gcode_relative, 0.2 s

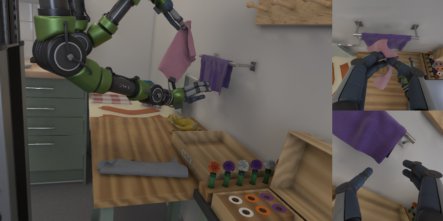R 598 21 252, 98 3 21, -11 -77 63, 67, tips 0 -43 146, 12 41 147, -12 41 147. L 518 143 487, 74 0 -67, 0 -100 0, 0, tips 0 7 143, 12 -8 145, -12 -8 145. Camera 199 -919 455, 25 93 -28, 97 -23 10

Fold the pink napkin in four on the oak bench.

T1 G91 G1 X-3.6 Y4.7 Z6.7 A4.0 B-3.4 C0.6 S69.7
T2 G91 G1 X2.6 Y-11.3 Z9.0
